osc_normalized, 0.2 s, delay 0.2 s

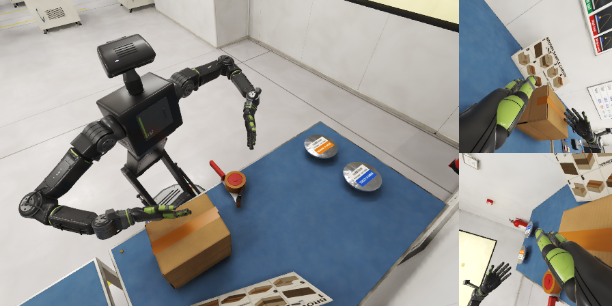R 372 -203 1115, -20 98 7, 92 21 -34, 29, tips 55 104 74, 27 143 97, 4 153 102, -18 145 97, -40 123 85. L 378 205 1115, -22 -97 3, -90 22 38, 29, tips 55 -104 74, 26 -143 97, 4 -152 105, -18 -145 97, -40 -123 85. Base. Camera 856 -420 1851, -43 51 -75, 79 61 -3

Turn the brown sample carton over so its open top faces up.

[0.000, 0.000, 0.000, 0.000, 0.000, 0.000, 0.39, 0.000, 0.000, 0.000, 0.000, 0.000, 0.000, 0.000, 0.000, 0.000, 0.000, 0.000, 0.000, 0.000, 0.000, 0.000, -0.018, 0.001, 0.001, -0.026, -0.015, 0.015, 0.41, 0.000, 0.000, 0.000, 0.000, 0.000, 0.000, 0.000, 0.000, 0.000, 0.000, 0.000, 0.000, 0.000, 0.000, 0.000, 0.000, 0.000, 0.000]
